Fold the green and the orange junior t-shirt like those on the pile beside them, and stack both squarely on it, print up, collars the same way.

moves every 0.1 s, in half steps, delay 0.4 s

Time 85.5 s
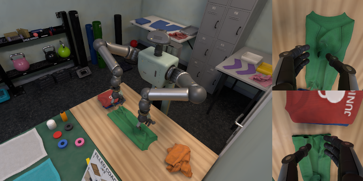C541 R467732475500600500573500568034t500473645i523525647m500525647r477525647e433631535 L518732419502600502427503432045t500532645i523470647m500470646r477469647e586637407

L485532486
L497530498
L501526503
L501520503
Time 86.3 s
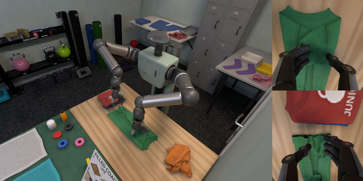C541 R467731475500600500573500568034t500473645i523525647m500525647r477525647e433631535 L510742410500600501427501432045t500532645i523470647m500470646r477469647e578643406

hold
L504498505
L510498511
L516498517
L521500523500498500500
L525500527
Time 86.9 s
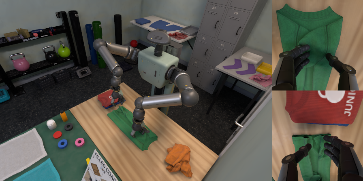C541 R467731475500600500573500568034t500473645i523525647m500525647r477525647e433631535 L510743410500600501427501432045t500532645i523470647m500470646r477469647e579643406

L524498526e513494501
L522498525
L520500524
L520498522
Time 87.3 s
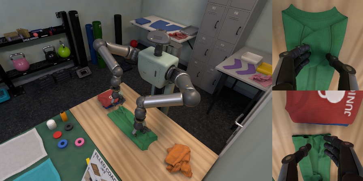C541 R467732475500600500573500568034t500473645i523525647m500525647r477525647e433631535 L514743414500600501428501431045t500532645i523470647m500470646r477469647e582643405

L518498520
L516496519
L516492519
L512486519
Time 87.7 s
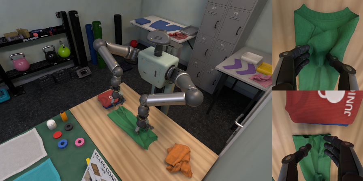C541 R467731475500600500573500568034t500473645i523525647m500525647r477525647e433631535 L518743419500600500428500431045t500532645i523470647m500470646r477469647e586643406

L505478515
L497474512
L493474515
L491476515
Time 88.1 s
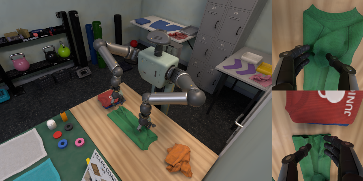C541 R467731475500600500573500568034t500473645i523525647m500525647r477525647e433631535 L522742423500600500428500431045t500532645i523470647m500470646r477469647e588642406

L487474513
L486476515
L485480517
L488484516
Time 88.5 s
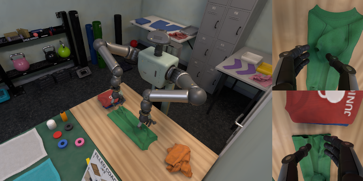C541 R467732475500600500573500568034t500473645i523525647m500525647r477525647e433631535 L521737425500600500428500431045t500532645i523470647m500470646r477469647e588640407

L491486511
L495492509
L498496503
hold
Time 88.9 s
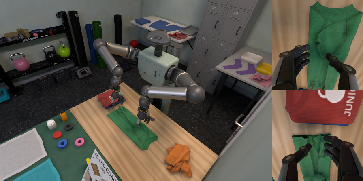C541 R467732475500600500573500568034t500473645i523525647m500525647r477525647e433631535 L518733428500600500428500431045t500532645i523470647m500470646r477469647e585637407

hold
hold
R493496512499500502500t500497500i500503500m500503500r500503500 L492498509497506501500t500501500i500499500
R482490522496500502500t500493500i500507500m500507500r500506500 L482498517499512502500
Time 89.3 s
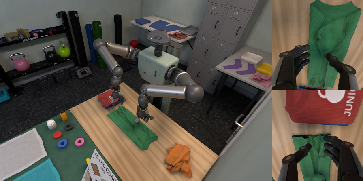C541 R467732475500600500573500568034t500473645i523525647m500525647r477525647e433631535 L517731429500600501428500431045t500532645i523470647m500470646r477469647e584636408

R470486533493500503500t500490500i500510500m500509500r500509500 L473496525500520500500e463488507
R462482542493500503500t500489500i500511500m500511500r500511500 L464494527500526500500e453484511
R459482548492500505500t500488500i500511500m500511500r500512500 L461494530500528500500
R462484547492500505500t500487500i500512500m500512500r500512500 L463498529500528500500
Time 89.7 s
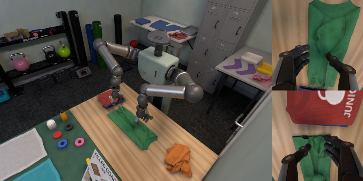C541 R466731477499600499573502568039t500471645i523528647m500528647r477528647e432630538 L515732431500600500425500434045t500532645i523469647m500470646r477469647e582636408

R461484544492500505500t500487500i500512500m500512500r500512500 L464498527499528502500
R460486546493498503500t500487500i500512500m500512500r500512500 L464496527499528502500
R460488546493498503500e490504574 L466496528500528500500
R462488547492500505500 L466498528500528500500
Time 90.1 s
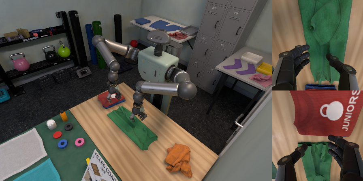C541 R457727486496600493573508568065t500458645i523541647m500541647r477541647e427629552 L507731437500600500413500451046t500533645i523469647m500470646r477469647e572633410

R462490547492500505500 L467498527499528502500
R461494544492500505500 L468498525499528502500
R463498545493500503500 L468498525502528501500
R460498546493500503500 L468498525502528501500e464492520
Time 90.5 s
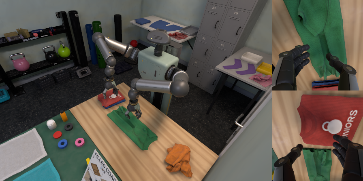C541 R448725496494599487572513568087t500447645i523552647m500552647r477552647e425631570 L499731442500600500404500471046t500533645i523469647m500470646r477469647e562632414

R461498544493500503500 L470498522499528502500
R463498545493500503500 L472498523499528502500
R463498545493500503500 L471498524500528500500
R463498545493500503500e515538571 L472498523500528500500
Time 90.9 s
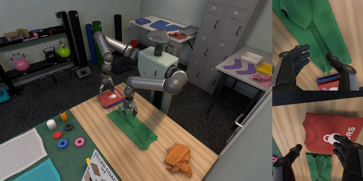C541 R438724506491598482571519567089t500446645i523552647m500552647r477553647e424637587 L491731448500600500400500492046t500533645i523469647m500470646r477469647e554631418

R463500545493502503500 L473498521499528502500
R464500543493500503500 L476498520501528503500
R463500545494500501500 L476500520502528501500
R463500545493500503500 L473502521500528500500
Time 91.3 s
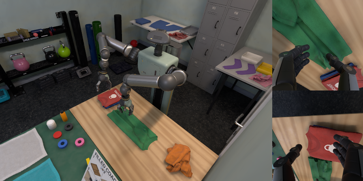C541 R429724516490597477571524566089t500446645i523552647m500552647r477553647e426646605 L484730453500600500401500514046t500533645i523469647m500470646r477469647e547630422

R462502547493500503500 L474508519499528502500
R462502547493500503500 L476512520499528502500
R463502545493500503500 L478514520500528500500
R465502545493500503500 L478516517502528501500
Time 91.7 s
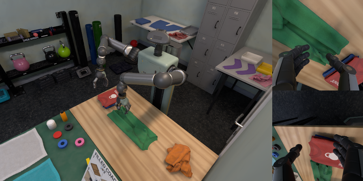C541 R421725526489595472571528565089t500446645i523552647m500552647r477553647e431658619 L478731458500600500406500535046t500533645i523469647m500470646r477469647e541629427

R464504546494502501500e532538536 L478520517501526503500
R464506546493502503500e532528532 L481522516499526502500
R467506546e532522529 L481522516500526500500
R471504539496500502500e526512523 L484518514500522500500
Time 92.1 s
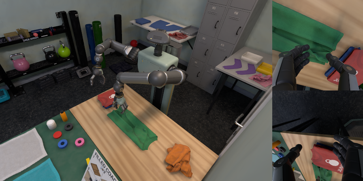C541 R412726537487593466570532564089t500446645i523552647m500552647r477553647e438671629 L472734462500600500416500554046t500533645i523469647m500470646r477469647e534631431

R479504527496500502500e518504516 L490512508499516502500
R488502516e513506510 L496508507499510502500
R495498509499500502500e507500507 L499504502502504501500
R501498503e504496505
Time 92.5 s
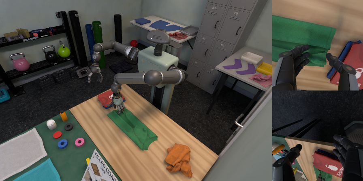C541 R404727546486592463570536562089t500446645i523552647m500552647r477553647e446676636 L468739465500600500427500569046t500533645i523469647m500470646r477469647e529633435

R504500500500500500500e500500500 L503498499500500500500
hold
hold
hold
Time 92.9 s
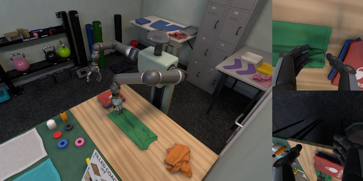C541 R402728549486591462570537562089t500446645i523552647m500552647r477553647e448677638 L467741466500600501431499572046t500533645i523469647m500470646r477469647e528634436

hold
R504496498 L504498498
R505496496
hold
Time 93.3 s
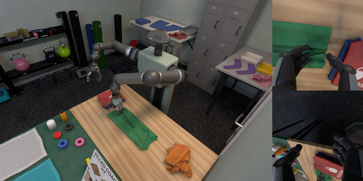C541 R402728549486591461570537561089t500446645i523552647m500552647r477553647e448677638 L466740466500600500431500572046t500533645i523469647m500470646r477469647e527634436

L503500499
hold
hold
L507502500
L510508499
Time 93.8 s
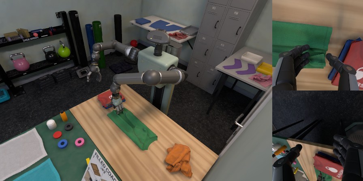C541 R402728548486591462570537561089t500446645i523552647m500552647r477553647e447677638 L467740466500600500431500572046t500533645i523469647m500470646r477469647e528634436

L510510499
L510510499
L512510500
L512510500
hold
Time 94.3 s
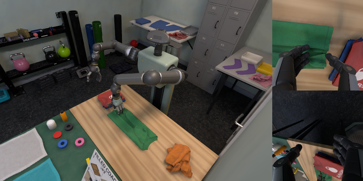C541 R402728548486591462570537561089t500446645i523552647m500552647r477553647e447677638 L468742466500600500431500572046t500533645i523469647m500470646r477469647e528634435

hold
hold
L503500499
L503504499
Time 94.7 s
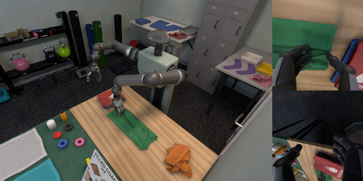C541 R402728548486591462570537561089t500446645i523552647m500552647r477553647e447677638 L469744466500600500431500572046t500533645i523469647m500470646r477469647e528635434

L503508499
L502508501
L502508501
L503508499
L503508499
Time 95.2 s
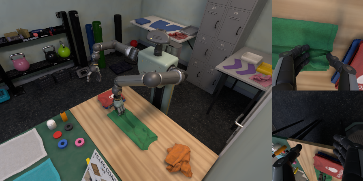C541 R402728548486591462570537561089t500446645i523552647m500552647r477553647e447677638 L469745465500600500431500572046t500533645i523469647m500470646r477469647e528636434

L503508499
L502508501
L502508501
L503498499
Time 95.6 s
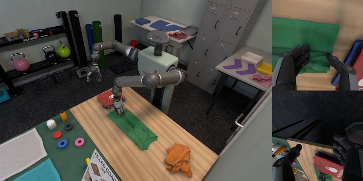C541 R402728548486591462570537561089t500446645i523552647m500552647r477553647e447677638 L469747465500600500431500572046t500533645i523469647m500470646r477469647e527637434

hold
Lr500499500
hold
hold
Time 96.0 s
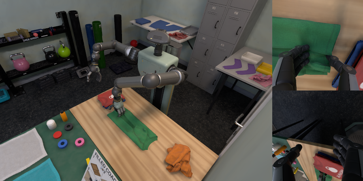C541 R403728548486591461570537561089t500446645i523552647m500552647r477553647e447677638 L469748465500600500431500572046t500533645i523469646m500470646r477469646e527638434

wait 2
L502500501
L503502502
hold
L503502499
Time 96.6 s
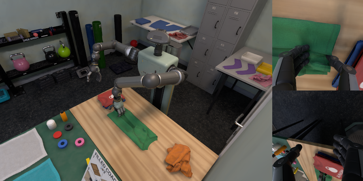C541 R402728548486591462570537561089t500446645i523552647m500552647r477553647e447677638 L469748465500600500431500572046t500533645i523469647m500470646r477469646e527638434

L503504499
hold
Lr500499501
hold
Lt500499500i500501500r500500501
Lt500496500i500504500m500504500r500503500
L507502497t500495500i500505500r500505500
L508504495t500495500m500505500
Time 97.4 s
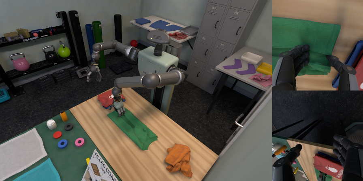C541 R402728548486591462570537561089t500446645i523552647m500552647r477553647e447677638 L469748465500600500431500572046t500533645i523469646m500470646r477469647e527638434

L508504495t500495500i500505500m500504500r500505500
L507502497t500495500i500504500m500504500r500505500
L507504497t500495500i500504500m500504500
L507504497t500495500i500504500m500504500r500504500
L508502495t500495500i500504500m500504500r500504500
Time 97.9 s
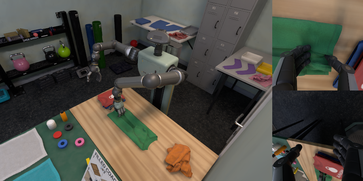C541 R402728548486591462570537561089t500446645i523552647m500552647r477553647e447677637 L470748465500600500431500572036t500528645i523474646m500474646r477474646e528638433

L508504495t500495500m500504500r500504500
L508504495t500495500i500503501m500504500r500504501
L508502495t500495500i500503501m500504500r500503501
L508504495t500495500i500503501m500504500r500503501
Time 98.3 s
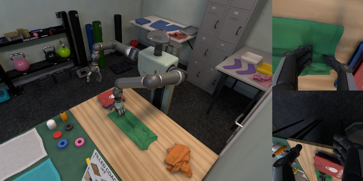C541 R402728548486591462570537561089t500446645i523552647m500552647r477553647e447677637 L471748464500600500431500572026t500523645i523479646m500479646r477479646e528638432

L508504495t500495500i500504500m500504500r500504500
L508504495t500495500i500504500m500504500r500504500
L508504495t500495500i500504501m500504501r500504501
L508504495t500495500i500503501m500504500r500503501
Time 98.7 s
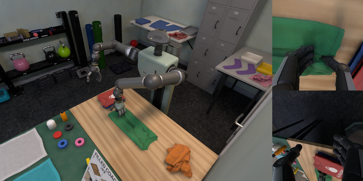C541 R402728548486591462570537561089t500446645i523552647m500552647r477553647e447677638 L472748463500600500431500572017t500518645i523483646m500484646r477484646e529638431

L508504495t500495500i500504501m500505500r500504501
L508504495t500494500i500504501m500506500r500504501
L508504495t500494499i500504500r500504500
Lt500496499i500505500m500507499r500505500
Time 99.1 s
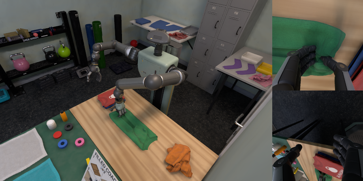C541 R402728548486591462570537561089t500446645i523552647m500552647r477553647e447677638 L473748462500600500431500572008t500513645i523488646m500488647r477489646e530638430

Lt500499499i500505500m500508499r500505500
Li500505500m500506499r500505500
Li500505500m500503498r500505500
Lt500493498i500502499m500505498r500502499
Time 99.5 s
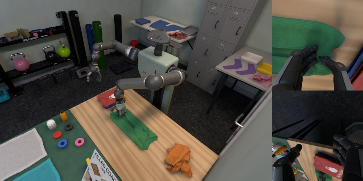C541 R402728548486591462570537561089t500446645i523552647m500552647r477553647e447677638 L473748461500600500431500572003t500511646i523493647m500491648r477493647e531637430

Lt500488496i500503498m500508497r500503498
Lt500484493i500505497m500511496r500505497
hold
hold
Lm500512495
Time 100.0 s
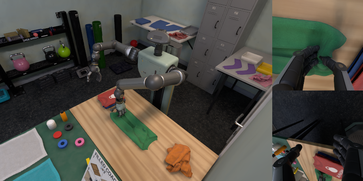C541 R402728548486591462570537561089t500446645i523552647m500552647r477553647e447677637 L474748461500600500431500572003t500512646i523497647m500492648r477497647e531637430

hold
L507494497
L511488493502500501500
L518478485504502505500
L524464477506502506500
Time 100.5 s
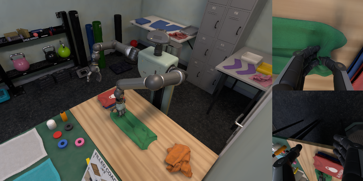C541 R402728548486591462570537561089t500446645i523552647m500552647r477553647e447677638 L473748461500600500431500572001t500510645i523498646m500491648r477501645e531637430

L528456473506500506500t500487494
L528456473507500507500
L530458471507500507500
L530462471509500508500
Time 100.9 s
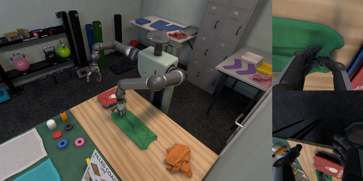C541 R402728548486591462570537561089t500446645i523552647m500552647r477553647e447677638 L476744458497600503432496573001t500509645i523500645m500490648r477502644e538635426

L531462470510500511500
L533462469510500511500
L534462467510500511500
L534464467512500512500
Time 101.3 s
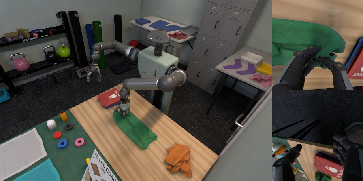C541 R402728548486591461570537561089t500446645i523552647m500552647r477553647e447677638 L482735452492599508432488572001t500509645i523501645m500490649r477502644e552631419

L534466467512500512500
L534466464510500511500e577502486
L533470466511500509500e569504491
L531474470509500508500
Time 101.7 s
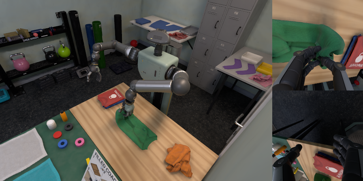C541 R402728548486591461570537561089t500446645i523552647m500552647r477553647e447677638 L489727445483597516433477571001t500509645i523501644m500490649r477502644e570631412

L526480476507500507500
L520484482506500506500
L512490488
hold
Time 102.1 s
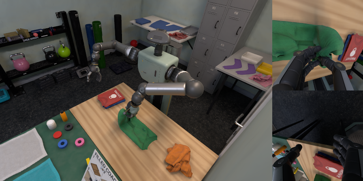C541 R403728548486591461570537561089t500446645i523552647m500552647r477553647e447677638 L496720438476594523435467569001t500508645i523501644m500490649r477502644e586632410

hold
hold
L504500500
hold
